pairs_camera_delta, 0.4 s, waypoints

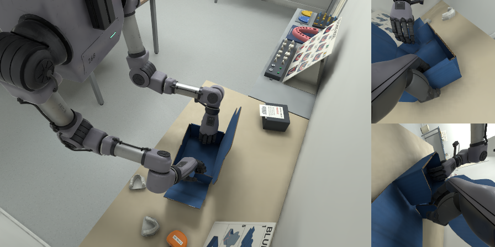R 41 209 959, 56 56 61, 31 -83 47, 17, tips 15 30 124, 22 62 125, 5 62 125, -12 62 121, -31 63 109. L 87 62 1128, -1 56 83, 25 -80 55, 21, tips 15 -29 124, 22 -65 125, 5 -65 125, -12 -64 122, -32 -66 110. Base. Camera 944, 3 -61 -79

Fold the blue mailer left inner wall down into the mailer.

R: position x=-9 y=-26 z=-35 rotation rx=+9.0 ry=-8.5 rz=+4.4 grip=+14 thumb thumb_x=+0 thumb_y=-8 thumb_z=+1 index index_x=+1 index_y=+9 index_z=+0 middle middle_x=+0 middle_y=+9 middle_z=+0 ring ring_x=-1 ring_y=+9 ring_z=+0 little little_x=-1 little_y=+8 little_z=+0 | L: position x=+0 y=+0 z=+0 grip=+1 thumb thumb_x=-1 thumb_y=+0 thumb_z=-1 index index_x=+0 index_y=+0 index_z=+0 middle middle_x=+0 middle_y=+0 middle_z=+0 ring ring_x=+0 ring_y=+1 ring_z=+0 little little_x=+0 little_y=+0 little_z=+0 | base forward=+0 left=+0 turn_left=+0.0
